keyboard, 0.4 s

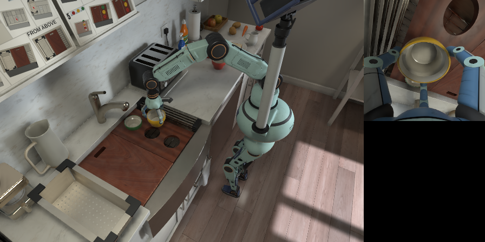R -157 966 951, 1 100 1, -50 1 -87, 97, tips 0 -58 147, 49 27 147, -50 26 147. Base. Camera 1299, -1 73 69, 100 1 0

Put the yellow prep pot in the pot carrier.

> a29 f6 s31 x15 index 0 -1 0
